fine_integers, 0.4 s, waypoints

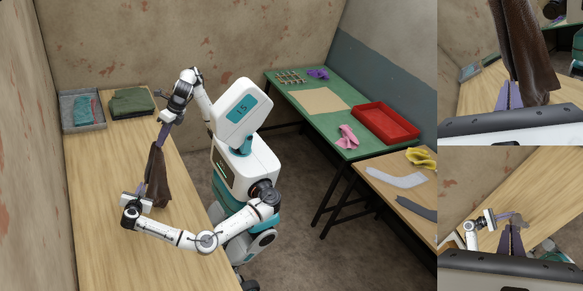R 402 -95 1240, 34 -2 -94, -75 -60 -26, 5. L 479 -115 988, -42 -85 -33, -83 50 -23, 4. Base. Camera 717 876 2134, -39 -64 -66, -89 43 11
40235,-9531,124045,-26551,13230,-4789,450,47890,-11508,98838,8467,-18283,8947,380,0,0,0

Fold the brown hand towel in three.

40496,-9849,124752,-28197,9977,-5271,604,47469,-8143,100113,9600,-19185,8293,624,5,-2,-3
